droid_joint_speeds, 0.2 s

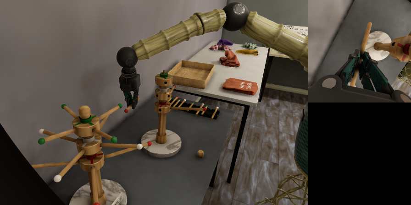R joints 116 -8 48 60 -51 -75 126, 869 175 272, 5 -17 -98, -96 -29 0, 10. Torso joints 619. Camera 330 903 756, 44 -76 -47, -86 -51 2

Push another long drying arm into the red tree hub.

[0.22, -0.09, 0.06, 0.50, 0.10, 0.17, 0.79, 1.00, 0.003]
